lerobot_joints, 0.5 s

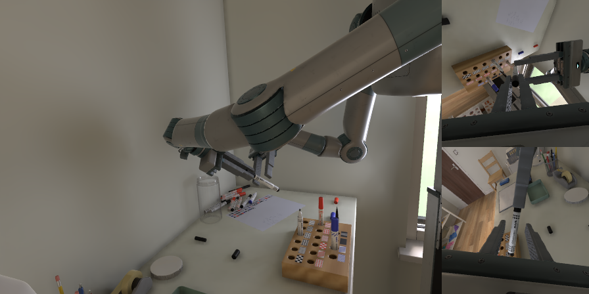R joints -2 14 1 115 72 -90 -22, 452 -103 241, 14 85 -50, 69 -45 -57, 46. L joints 60 7 -76 61 111 -96 32, 494 -72 268, -72 -35 -60, -7 -82 57, 16. Torso joints 921. Base. Camera 476 742 530, 12 -97 -21, -99 -11 -8
{"right_j1.pos": -1.6, "right_j2.pos": 13.8, "right_j3.pos": 1.4, "right_j4.pos": 115.1, "right_j5.pos": 72.0, "right_j6.pos": -90.0, "right_j7.pos": -22.2, "right_grip.pos": 36, "left_j1.pos": 60.2, "left_j2.pos": 7.4, "left_j3.pos": -76.1, "left_j4.pos": 60.9, "left_j5.pos": 111.3, "left_j6.pos": -95.7, "left_j7.pos": 32.3, "left_grip.pos": 12, "t1.pos": 920.8, "forward.pos": 0.0, "left.pos": 0.0, "turn_left.pos": 0.0}

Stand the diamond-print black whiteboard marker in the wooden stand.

{"right_j1.pos": -9.2, "right_j2.pos": 12.5, "right_j3.pos": 13.3, "right_j4.pos": 119.0, "right_j5.pos": 62.4, "right_j6.pos": -84.9, "right_j7.pos": -2.2, "right_grip.pos": 36, "left_j1.pos": 64.5, "left_j2.pos": 10.8, "left_j3.pos": -81.4, "left_j4.pos": 82.7, "left_j5.pos": 100.8, "left_j6.pos": -95.2, "left_j7.pos": 23.1, "left_grip.pos": 7, "t1.pos": 920.7, "forward.pos": 0.0, "left.pos": 0.0, "turn_left.pos": 0.0}
